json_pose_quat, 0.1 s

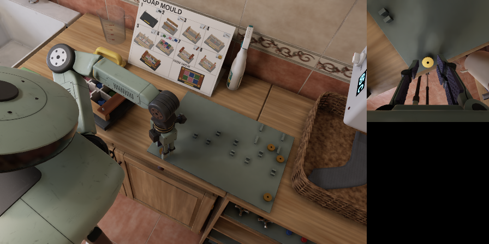R 461 -91 44, 0 0 -100, -35 -94 0, 42. Base. Camera 71 -371 911, 50 27 -82, 56 -82 7
{"arm": {"position": [0.461, -0.091, 0.044], "rotation": [0.001, 0.984, -0.178, -0.001], "gripper": 0.042}, "base": [0.000, 0.000, 0.000]}

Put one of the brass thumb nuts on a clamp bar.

{"arm": {"position": [0.462, -0.090, 0.034], "rotation": [0.001, 0.984, -0.178, 0.000]}, "base": [0.000, 0.000, -0.001]}
